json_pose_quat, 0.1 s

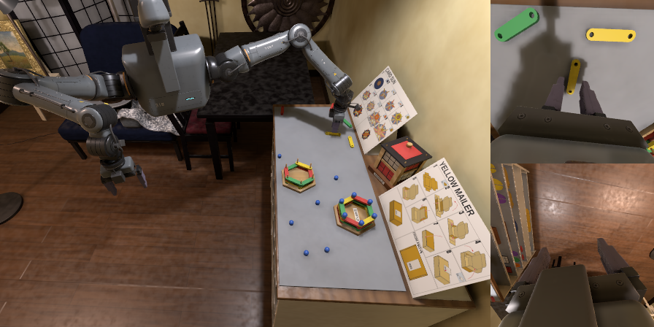R 463 -223 278, 0 0 -100, 0 -100 0, 94. L 201 776 55, 0 0 -100, 88 -48 0, 32. Base. Camera 1121 44 1011, -65 16 -75, 28 96 -4
{"right": {"position": [0.463, -0.223, 0.278], "rotation": [0.000, 1.000, 0.000, 0.000], "gripper": 0.094}, "left": {"position": [0.201, 0.776, 0.055], "rotation": [0.002, 0.860, 0.510, 0.000], "gripper": 0.032}, "base": [0.000, 0.000, 0.000]}

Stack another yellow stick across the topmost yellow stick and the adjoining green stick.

{"left": {"position": [0.202, 0.775, 0.049]}}
